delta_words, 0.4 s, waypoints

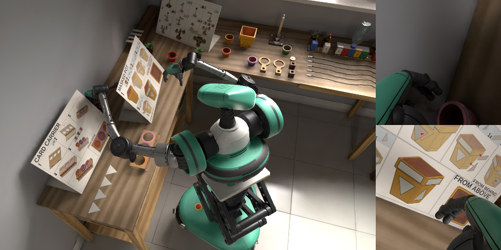R -85 1275 1155, 1 100 2, -92 1 38, 79, tips 15 0 125, 24 94 125, 7 94 125, -10 40 66, -21 40 59. L -515 1322 1038, -15 98 -11, 59 0 -81, 73, tips 15 -3 124, 24 -91 125, 6 -91 125, -10 -40 66, -21 -39 60. Base. Camera 2153, 0 83 56, 100 0 0

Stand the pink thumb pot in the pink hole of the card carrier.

R down 1 away 1 tipaway 0t500500499i500500500m500500500l500500500 L right 1 down 27 away 1t500500500i500500500m500500500r500500500l500500500 B500500499
